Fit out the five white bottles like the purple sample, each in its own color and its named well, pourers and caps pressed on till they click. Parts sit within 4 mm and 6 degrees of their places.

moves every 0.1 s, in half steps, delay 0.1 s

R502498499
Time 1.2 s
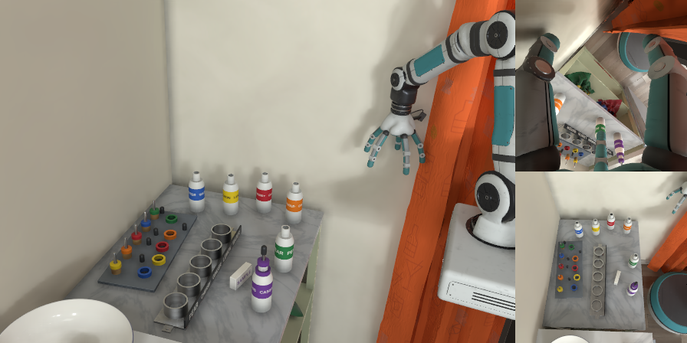C528 R609680620500600500462500408158t500410647i585472647m553573647r447573647l415472647e639565538

R499498493500490500500t500504500i496501500m498497500r502497500l504501500
R497500487500474500500t500507500i493502500m496494500r504494500l507502500
R493500483500464500500t500510500i491503500m494492500r506492500l509503500
R494498481500462500500t500510500i491503500m494492500r506492500l509503500
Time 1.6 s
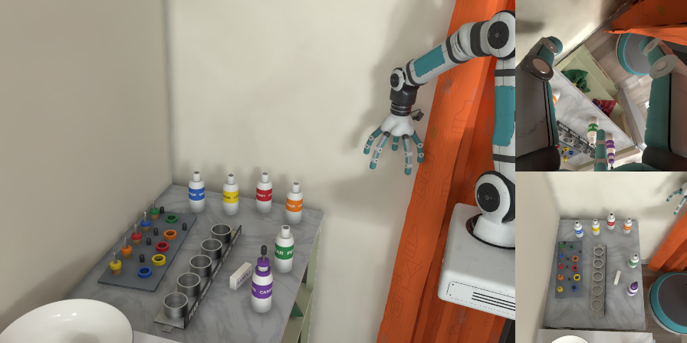C528 R608680618500600500474500403152t500416647i580474647m550568647r450568647l420474647e639564537

R497498487500472500500t500509500i490503500m494492500r506492500l510503500
R499498493501486502500t500506500i490504500m494491500r506491500l510504500
Rt500505500i490504500m494491500r506491500l510504500
Rt500505500i490504500m494491500r506491500l510504500
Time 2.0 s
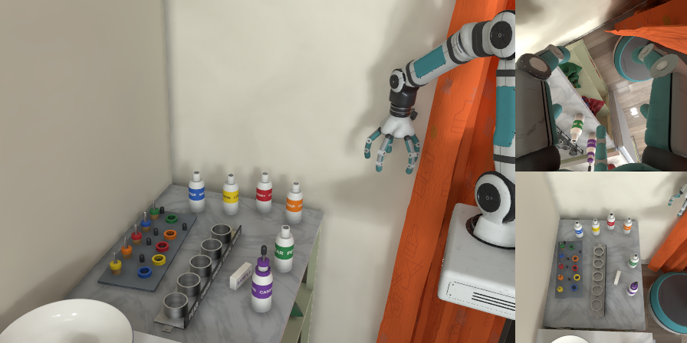C528 R607680616500600501491501400128t500426647i568478647m542558647r458558647l432478647e640564535

Rt500506500i490503500m493491500r506491500l510503500
Rt500507500i489503500m493491500r507491500l511503500
Rt500508500i489503500m493491500r507491500l511503500
Rt500509500i489503500m493491500r507491500l511503500
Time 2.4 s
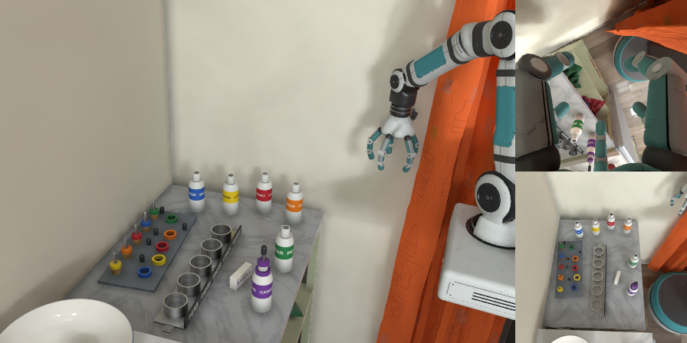C528 R607680616500600500491500400105t500434647i556482647m534547647r465547647l444482647e640564535

Rt500509500i489504500m493491500r507491500l511504500
Rt500509500i489504500m493491500r507491500l511504500
Rt500509500i489504500m493490500r507490500l511504500
Rt500510500i489504500m493490500r507490500l511504500
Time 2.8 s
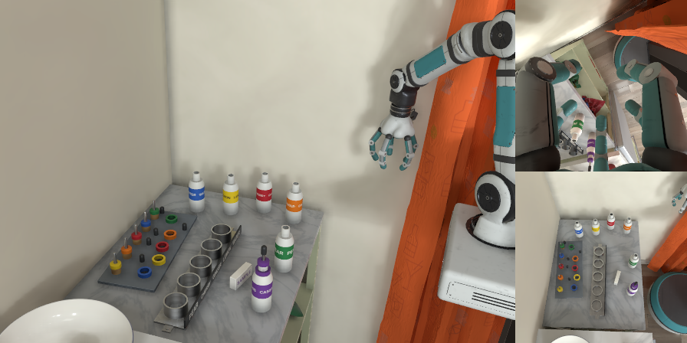C528 R607680616500600500491500400080t500445647i543486647m526537647r473537647l457486647e640564535

Rt500510500i489504500m493490500r507490500l511504500 B501500500
Rt500511500i494502500m497495500r504495500l506502500 B506500502
Rt500511499i494502499m497495499r504495499l506502499 B515501505
Rt500511499 B525502509
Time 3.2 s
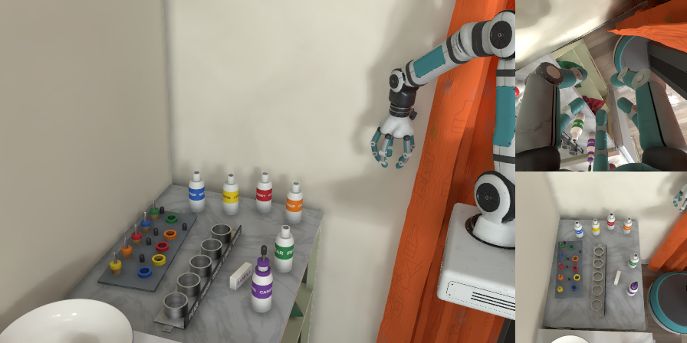C528 R606679616499600501491501400056t500458647i532490647m520527647r480527647l468490647e639564535

Rt500506500 B535503512
R496500501499500498500t500505500m499499500 B542503514
Rt500499500 B546504515
Rt500505498i492502497m495494497r505493497l508502497 B548504517
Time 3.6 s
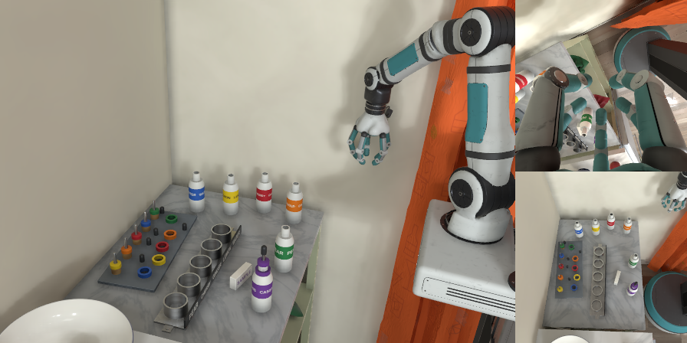C528 R586679619500600500495500400046t500467647i530491646m518525646r482525646l470491646e624564539

Rt500502500i499500500m499500500r500500501l501500500 B549504517
Rt500503499i497501499m498497499r502498499l503501499 B547504516
Rt500507498i491503497m495492497r505493497l509503497 B542503514
Rt500499501i502499501m501501501r499502501l498499501 B536502512
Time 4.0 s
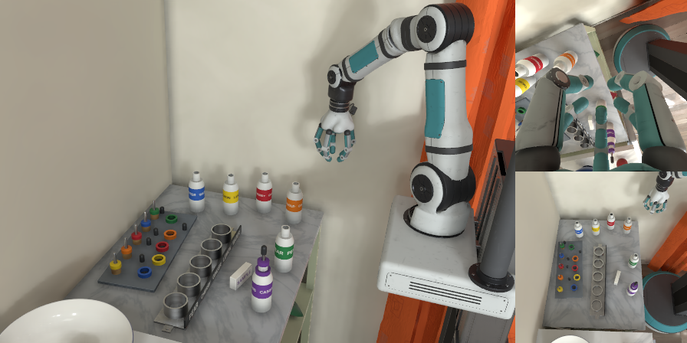C528 R560680621500600500500500400040t500470646i526492645m516522645r484522646l474492645e603564543

Rt500499502i505498502m503504502r497504502l495498502 B528502510
Rt500497502 B519502507
R503498498 B509501503
Rr499501500
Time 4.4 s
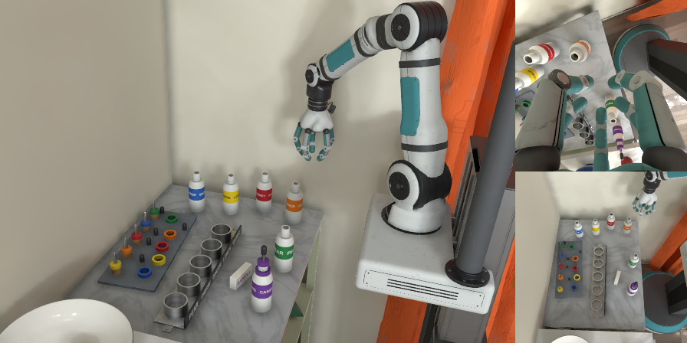C528 R547680622500600500502500400043t500470647i528491646m517524647r483524647l472491646e590564545

hold
hold
hold
hold
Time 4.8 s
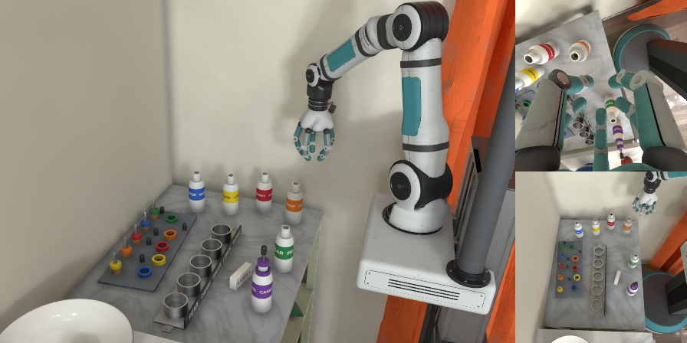C528 R547679622500600500502500400044t500470647i529490647m518524647r482525647l471490647e589564546

R502506499e500508500
R502522499e502524499
R502536499e500538500
R502542499e500542500
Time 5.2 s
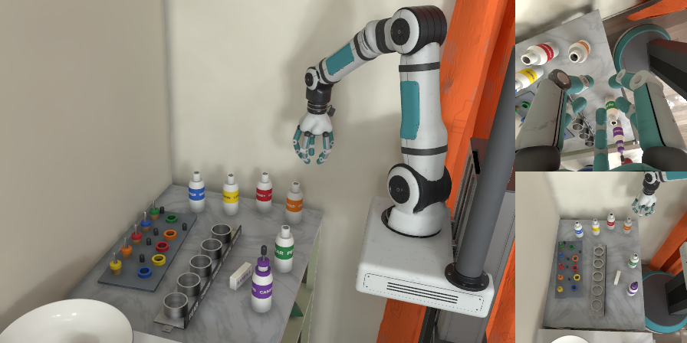C528 R547683622500600500502500400044t500470647i529490647m518524647r482525647l471490647e589566546

R502538499e502540499
R502526499e502530499
Re502514499
hold
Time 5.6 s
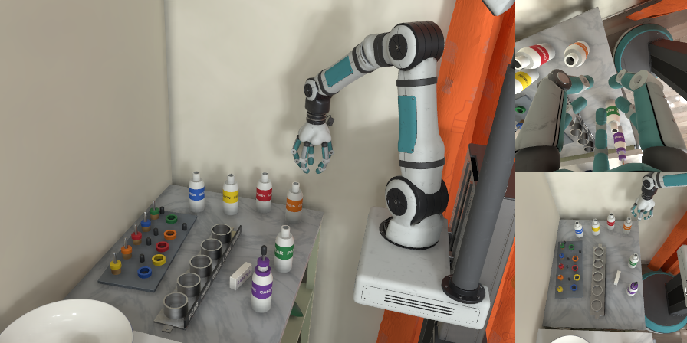C528 R547690622500600500502500400044t500470647i529490647m518524647r482525647l471490647e589574546

hold
hold
R496496508500508500500
R490496517500516500500
R483512524500524500500
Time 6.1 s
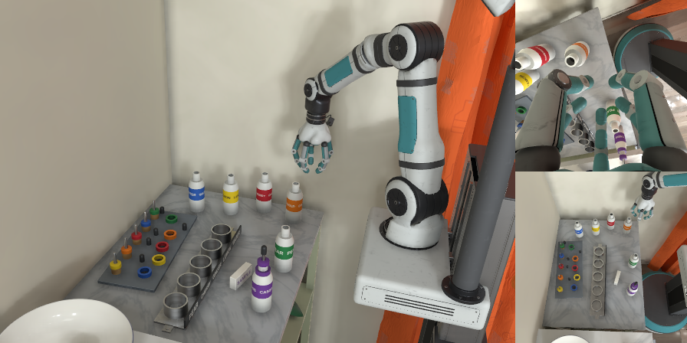C528 R547690622500600500500500400044t500470647i529490647m518524647r482525647l471490647e589575546

R479530529500532500500
R477538533500536500500
R478540535500536500500
R478542532501536502500
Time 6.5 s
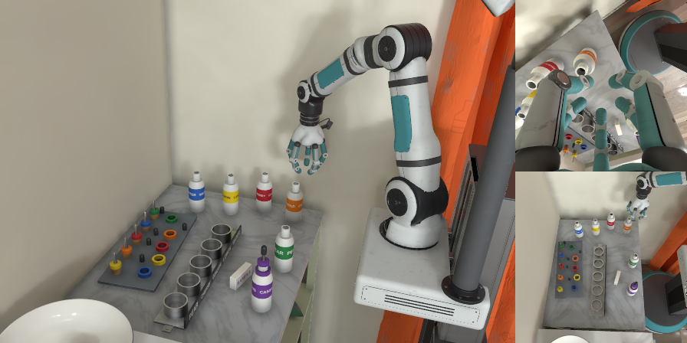C528 R542695629500600500478500403044t500470647i529490647m518524647r482525647l471490647e584578554

R480544531501534502500
R484542523501524502500
R489536515500512500500
R496520508
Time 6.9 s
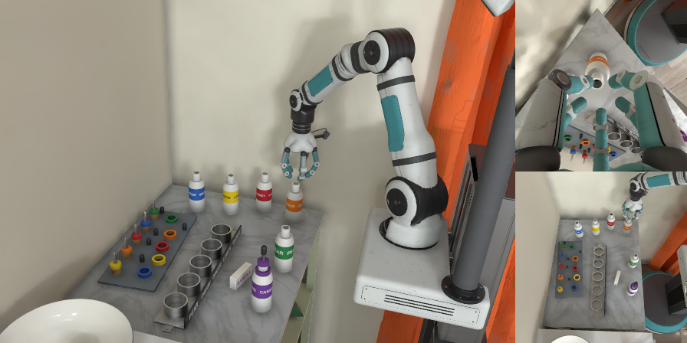C528 R537705635500600499455499411044t500470647i529490647m518524647r482525647l471490647e578583564

R501504502503502501500
hold
hold
hold
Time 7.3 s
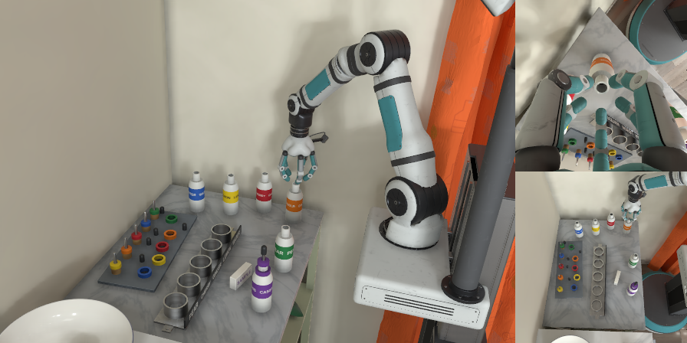C528 R537708637500600500453500412044t500470647i529490647m518524647r482525647l471490647e577584565

hold
R502514499t500504500i497501500m497497500r502497500l503501500
R502530499t500506500i495502500m497496500r503496500l505502500
R502538499m497495500r503496500
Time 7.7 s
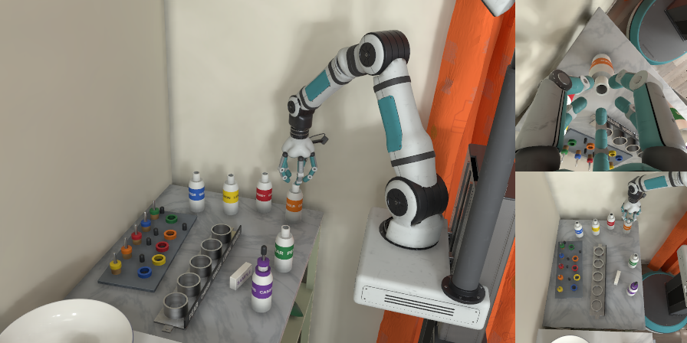C528 R537710637500600500453500412041t500472647i528491647m517523647r483523647l472491647e577585566

R502534499t500506500i495502500m497495500r503496500l505502500
R502526496t500506500i495502500m497495500r503496500l505502500
R501514497t500506500i495502500m496495500r503496500l505502500
R502506499t500506500i495502500m496495500r503496500l505502500
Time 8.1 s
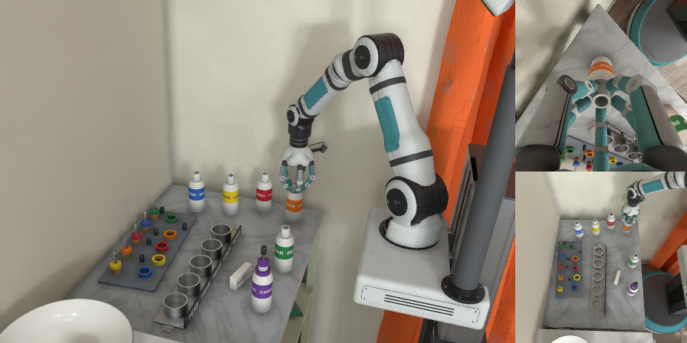C528 R537717637500600500453500412028t500479647i522493647m513518647r487519647l478493647e575587569

Rt500506500i495501500m496495500r503495500l505501500
Rt500500499i495501500m499499500r503495500l505501500
Ri499500500m500499499r503495500l506502500
Rt500505498i496501498m496494497r503497498l504501498
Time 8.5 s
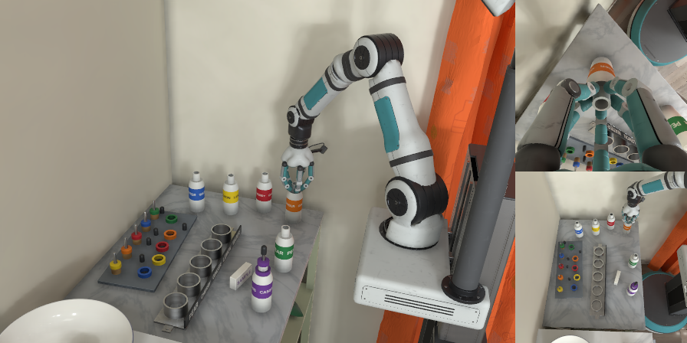C528 R537717637500600500453500412021t500481648i519494648m511516648r489515648l482494647e575587570

Rt500512496i489504494m492489494r506492494l509503494
Rt500514494i484505491m489486491r508489492l512504492
Ri485505492
R502494499m491486491
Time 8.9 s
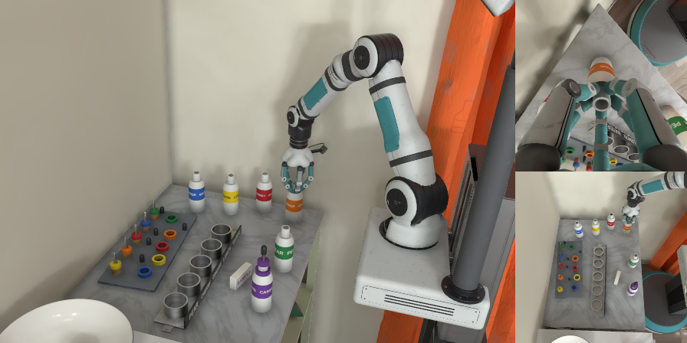C528 R537717637500600500453500412019t500483647i517494647m510515648r490514647l484495646e575587570

R502474499l512504493
R499448496
R486432483
R471432464m491485491r509488492l513504493
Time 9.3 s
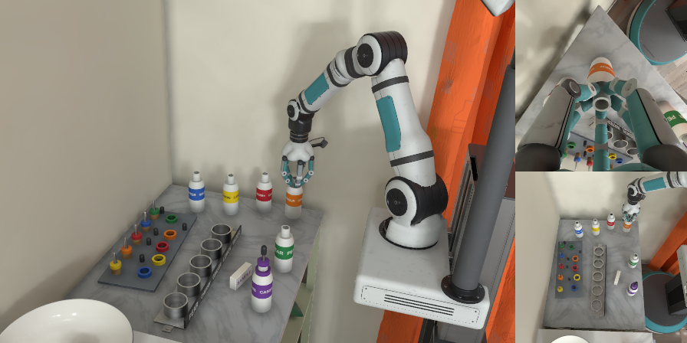C528 R536710636500600500453500412019t500483647i517494647m510515648r490514647l484495646e576585567

R450454442t500513494i484505491m490483490r510486491l515504492
R434478429t500514492i483506489m489482488r511485489l516505490
R427492422t500515492i482506489m489481488r511484489l517505490
R427498422
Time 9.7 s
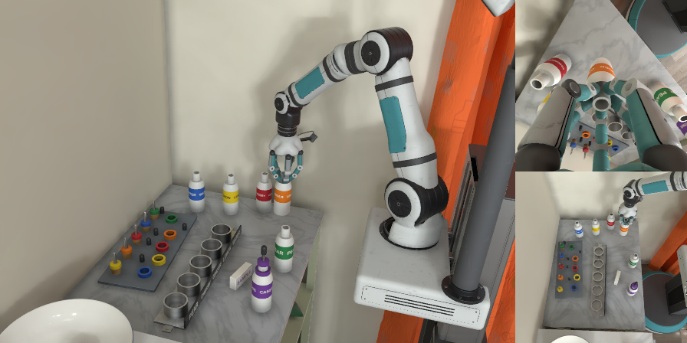C528 R524702623500600501453501412018t500483647i517494647m510515647r490514647l484495646e576581558

R428498421
R428498421
R428496421
R429498422
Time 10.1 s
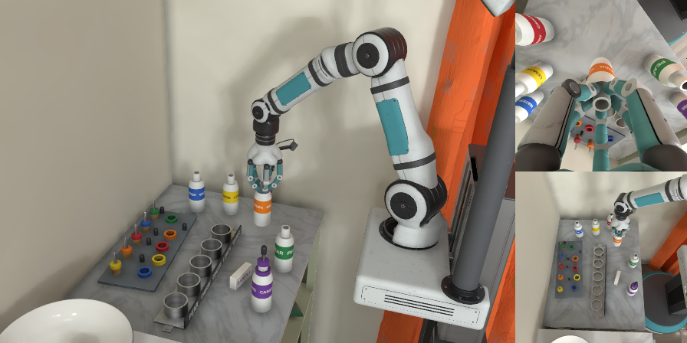C528 R507702606500600501453501412018t500483647i517494647m510515648r490514647l484495646e571580552

R429498422
R428496424
R428496424
R429498422
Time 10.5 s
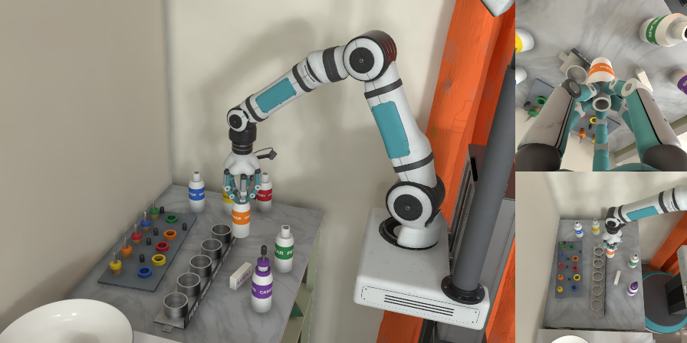C528 R491702589500600501453501412018t500483647i517494647m510515648r490514647l484495646e565581547

R429498422
R429498422
R431500424
R435500431
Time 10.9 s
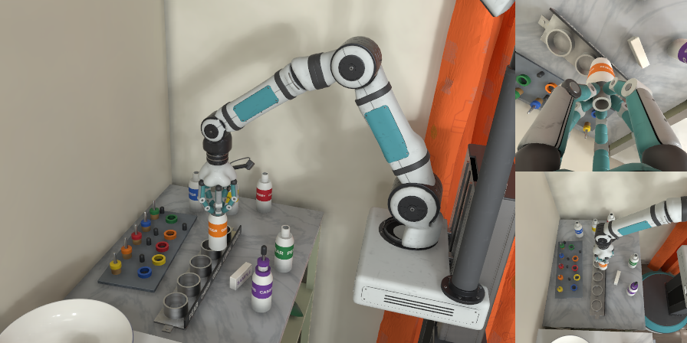C528 R475702571500600501453501412018t500483647i517494646m510515648r490514647l484495646e557584542

R452504448
R470510467
R488506486i483507489r511484488
R498500497498500501500
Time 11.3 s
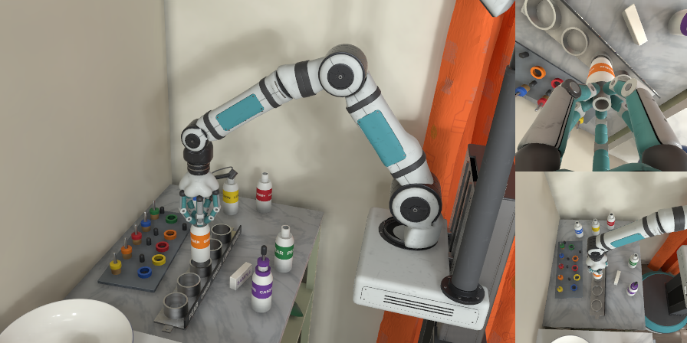C528 R465704561500600501453501412018t500483647i517494647m510515648r490514647l484495646e550588539

hold
R504498502
hold
hold
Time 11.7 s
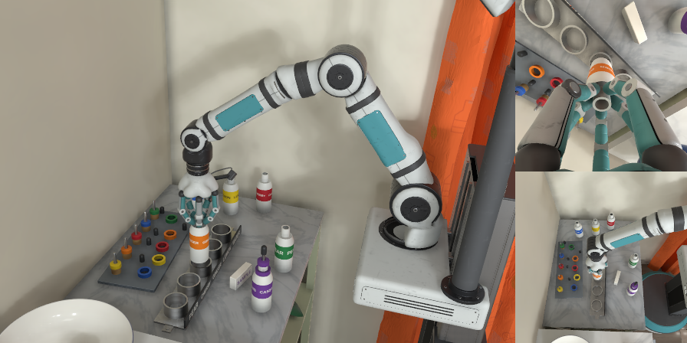C528 R465704561500600500453500412018t500483647i517495646m510515648r490514647l484495646e550588539

R504496502
hold
R504498502m490480488l516506490
R504498502
hold
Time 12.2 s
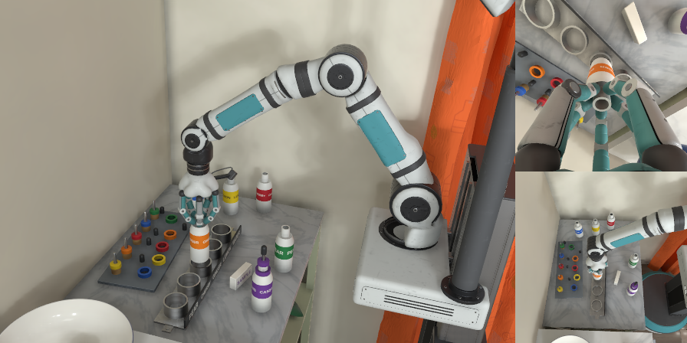C528 R465704561500600500453500412018t500483647i517495646m510515648r490514646l484495646e550588539

hold
R503506505499500498500
R503514508
R503514505499500498500
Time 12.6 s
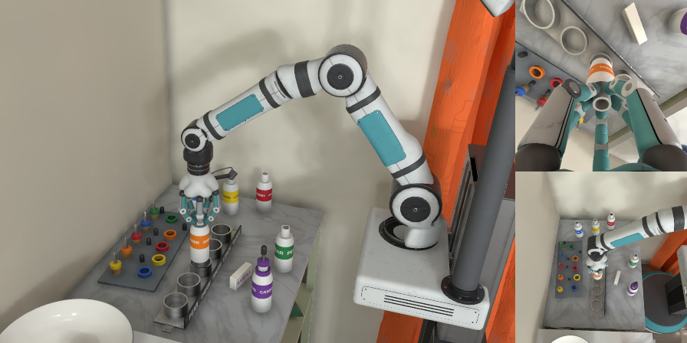C528 R465704561501600500453500412018t500483647i517494647m511515648r490514646l484495646e549589539

R504512502
R503512501
R501516502
R501522502
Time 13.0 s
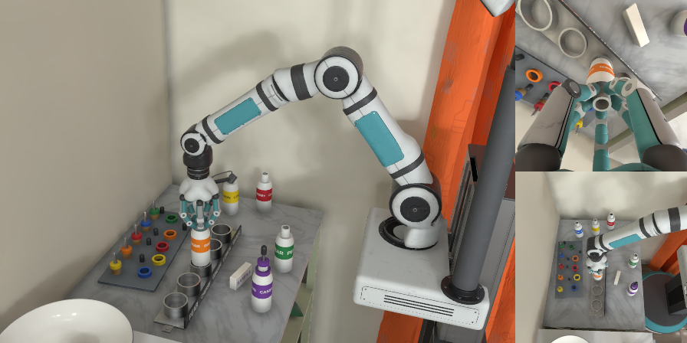C528 R465708562502600499453500412018t500483647i517494647m511515648r490514646l484495646e548590540

R503528501
R503528501i482508489r510484489l516504491
R503522501
R504514502
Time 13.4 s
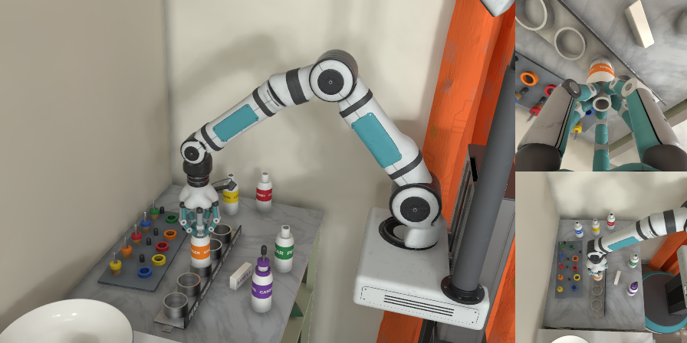C528 R465714562501600500453500412018t500483647i517494647m511515648r490514646l484495646e545592541

R504508502
R501504502
hold
R503500501
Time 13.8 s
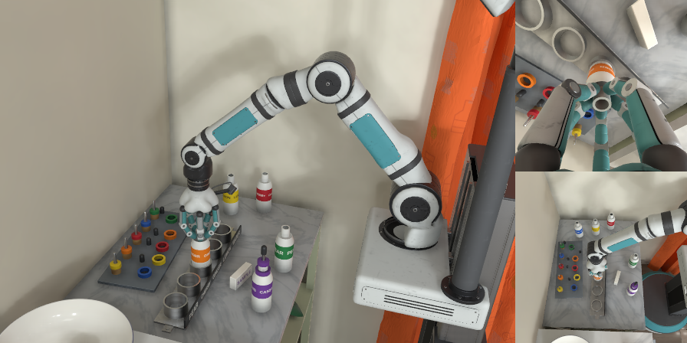C528 R465716562501600500453500412018t500483647i517495647m511515648r490514646l484495646e544593541

hold
Rt501511494i487506492m492485491r508488492l512504493
Rt500504498i495502498m497495497r503496498l504501498
R503498501t500499500i501500500m501500500r500501500l499500500
hold
R503498501t500499500m501500500r499500500
R503496501i500500499m500501500r499500500l499500500
R503492501t500497499i502499499m502502499r498502499l497499499
R503474501t500493499i506498499m504505499r496506499l493498499
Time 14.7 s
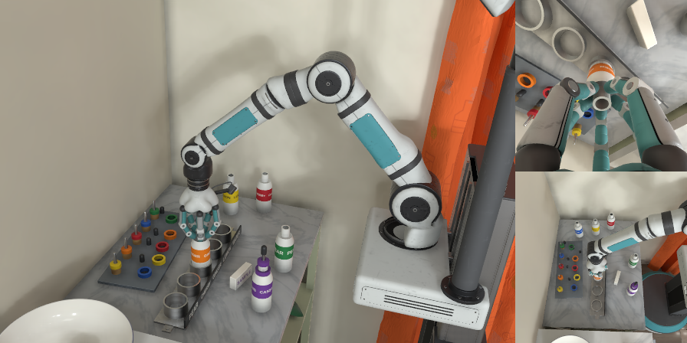C528 R465716562501600500453500412023t500481648i519494647m512517648r489516647l482494647e544593541

R503454508t500491499i509497500m505507499r494508500l491497500
R508448533500496500500t500491500i510497501m505507500r494508501l490497501
R513452561500492500500i506498501m503505500l494498501
R519470584498490501500i502499500
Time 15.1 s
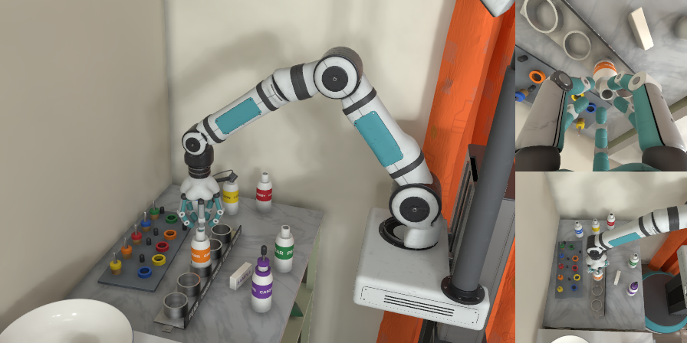C528 R466707566501600500455500411042t500471647i528491647m517523647r483524647l473491646e548590541

R520486596498490501500
R522496599500488500500
R521498597502488499500
R523500596503488501500
